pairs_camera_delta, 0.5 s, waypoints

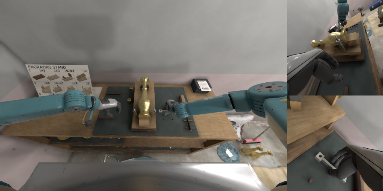R 178 109 698, 0 62 79, 2 -79 62, 22, tips 15 29 125, 24 65 125, 6 65 125. L -167 99 547, 0 61 79, -78 50 -38, 27, tips 15 -26 125, 24 -68 126, 6 -68 125. Base. Head 0 52. Camera 644, 0 -61 -79

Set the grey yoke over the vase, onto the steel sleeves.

R: position x=+0 y=+2 z=+1 rotation rx=+0.2 ry=-0.1 rz=-0.1 grip=-12 thumb thumb_x=+1 thumb_y=+6 thumb_z=+0 index index_x=+0 index_y=-6 index_z=+0 middle middle_x=+0 middle_y=-6 middle_z=+0 | L: grip=-1 thumb thumb_x=+0 thumb_y=+0 thumb_z=+0 | base forward=+0 left=+0 turn_left=+0.0
